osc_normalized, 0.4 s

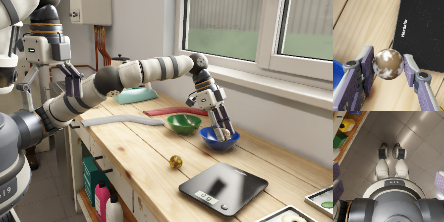R 280 28 260, 0 0 -100, 0 -100 0, 120. L 595 394 118, 45 -4 -89, -16 -99 -3, 40. Camera 750 -404 439, -38 87 -31, 91 41 3

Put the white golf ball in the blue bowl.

[0.000, 0.000, 0.000, 0.000, 0.000, 0.000, -1.00, -0.225, 0.525, -0.011, 0.013, -0.021, 0.072, 0.49]
